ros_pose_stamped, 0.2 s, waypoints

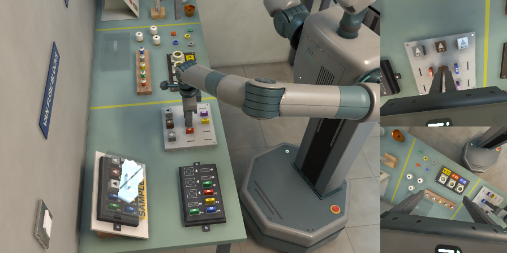R 437 -540 299, 0 0 -100, 0 100 0, 128. L 543 -176 36, 0 0 -100, -35 -94 0, 8. Camera 968 679 1174, -29 -57 -77, -89 46 -1
right_pose: {position: {x: 0.4367, y: -0.5404, z: 0.2993}, orientation: {x: 0.000, y: -1.000, z: -0.001, w: 0.001}}
right_gripper: {position: 0.1280}
left_pose: {position: {x: 0.5431, y: -0.1763, z: 0.0364}, orientation: {x: -0.984, y: 0.180, z: 0.001, w: 0.001}}
left_gripper: {position: 0.0077}

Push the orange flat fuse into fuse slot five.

right_pose: {position: {x: 0.4368, y: -0.5402, z: 0.2993}, orientation: {x: 0.000, y: -1.000, z: -0.001, w: 0.001}}
left_pose: {position: {x: 0.5426, y: -0.1760, z: 0.0573}, orientation: {x: -0.983, y: 0.184, z: 0.001, w: 0.002}}
left_gripper: {position: 0.0000}
